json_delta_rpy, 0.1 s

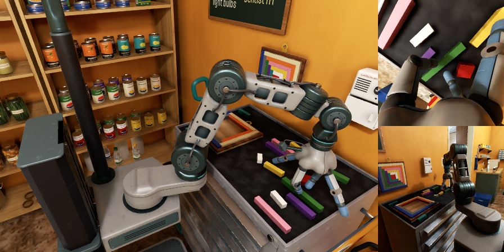R 509 -266 1000, -7 -1 -100, 100 5 -7, 25, tips 0 -22 157, 124 0 138, 0 22 157, -124 0 138. Base. Camera -34 -585 1567, 35 77 -54, 90 -43 -2

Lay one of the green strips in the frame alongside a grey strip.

{"arm": {"position": {"x": -0.6, "y": 0.9, "z": -5.2}, "rotation": {"roll": 0.0, "pitch": 0.0, "yaw": -0.5}}}
